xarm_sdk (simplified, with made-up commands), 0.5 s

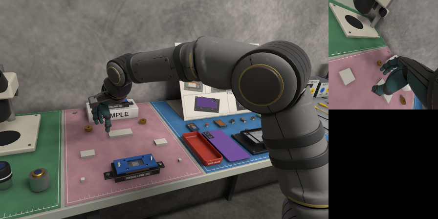R 600 23 70, -1 -1 -100, 99 -17 -1, 42, tips 13 12 105, 20 69 106, 5 66 105. Base. Camera 107 358 407, 57 -70 -43, -75 -65 7
arm.set_servo_cartesian([600.0, 22.7, 70.0, -179.4, 0.7, 80.2])
arm.set_gripper_position(448)
arm.move_thumb(13.0, 12.3, 104.8)
arm.move_index(19.9, 68.6, 105.9)
arm.move_middle(5.3, 66.2, 105.3)
base.move(0.0, 0.0, 0.0)

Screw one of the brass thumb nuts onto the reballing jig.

arm.set_servo_cartesian([697.7, 13.3, 49.4, -180.1, 0.1, 90.8])
arm.set_gripper_position(381)
arm.move_thumb(12.5, 14.2, 104.3)
arm.move_index(19.9, 64.2, 105.6)
arm.move_middle(5.3, 63.6, 104.9)
